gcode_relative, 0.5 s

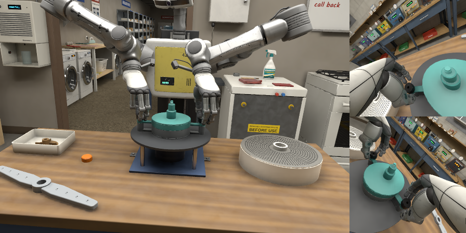R 550 -100 975, 0 -1 -100, 91 41 -1, 38, tips 14 24 134, 25 77 135, 7 78 136, -11 44 71. L 553 109 976, 0 -1 -100, -91 -41 1, 38, tips 14 -23 134, 25 -78 135, 7 -77 135, -11 -43 72. Base. Camera 1382 56 1245, -95 -5 -31, -6 100 4

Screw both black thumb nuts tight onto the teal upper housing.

T1 G91 G1 X0.4 Y0.0 Z0.4 A0.2 B0.2 C10.2 S37.7
T2 G91 G1 X-0.8 Y-0.1 Z-0.1 A-0.2 B0.0 C9.7 S38.3
